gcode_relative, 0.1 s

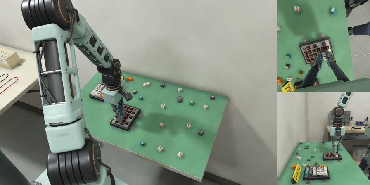R 389 188 50, 1 1 -100, -99 -13 -1, 16. Base. Camera -105 -338 847, 57 46 -69, 55 -83 -10

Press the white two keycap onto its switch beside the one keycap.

G91 G1 X0.0 Y-0.3 Z-3.6 A0.0 B0.0 C0.0 S6.5
